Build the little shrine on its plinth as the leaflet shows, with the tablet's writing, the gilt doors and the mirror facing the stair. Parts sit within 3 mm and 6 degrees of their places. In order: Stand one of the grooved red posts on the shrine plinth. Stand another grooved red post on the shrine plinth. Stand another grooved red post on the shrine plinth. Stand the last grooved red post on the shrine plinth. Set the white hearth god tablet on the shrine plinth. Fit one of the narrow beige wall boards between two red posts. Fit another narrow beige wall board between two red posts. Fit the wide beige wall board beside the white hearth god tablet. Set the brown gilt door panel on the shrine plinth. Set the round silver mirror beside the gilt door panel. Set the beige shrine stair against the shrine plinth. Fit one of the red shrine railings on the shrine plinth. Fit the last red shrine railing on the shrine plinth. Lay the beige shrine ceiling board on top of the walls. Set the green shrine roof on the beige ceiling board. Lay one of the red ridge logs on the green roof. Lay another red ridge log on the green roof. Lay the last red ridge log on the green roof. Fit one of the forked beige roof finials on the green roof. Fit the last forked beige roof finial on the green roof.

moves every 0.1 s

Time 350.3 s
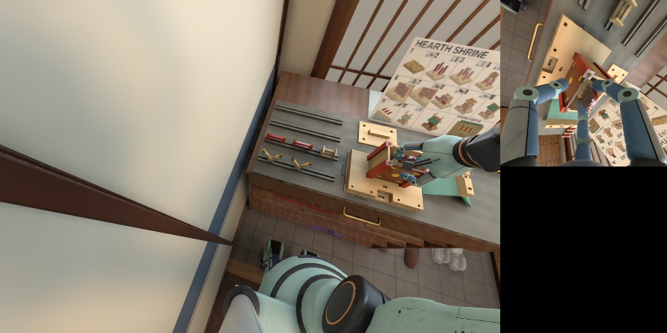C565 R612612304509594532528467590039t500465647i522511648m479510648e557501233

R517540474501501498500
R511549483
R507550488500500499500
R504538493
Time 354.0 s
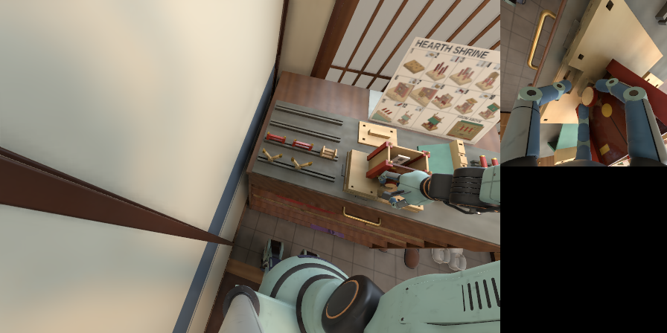C565 R618641297510594532528466590044t500470647i526515647m474515647e575508250

R498486495
R498485494
R499488496
hold
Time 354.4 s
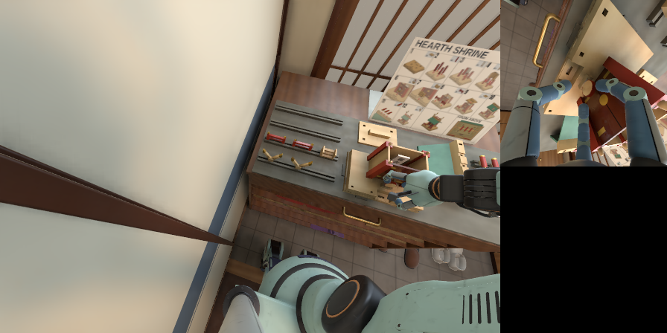C565 R618635296510594533528466590043t500470647i526515647m474515647e571505245

R500499500
hold
hold
R499491501t500489500i509506500m490506500
R498479503500500501500t500485500i513508500m487508500
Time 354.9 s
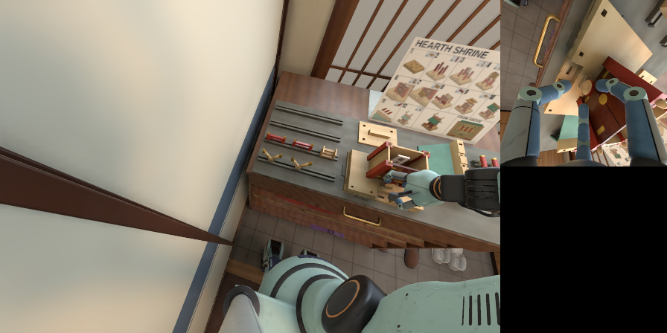C565 R617634296510594533528466590047t500468647i527515647m473516647e569505244

R495464504500499502500
R492457506499499503500
R483463514498498505500
R472475524496497508500
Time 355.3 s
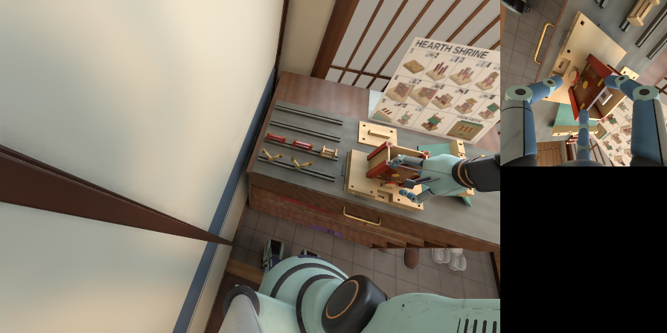C565 R615619298506595532528468590072t500456647i538522647m462522647e560501236

R465487531493497510500
R460495535491498510500
R461509533491498507500
R463522531491499504500
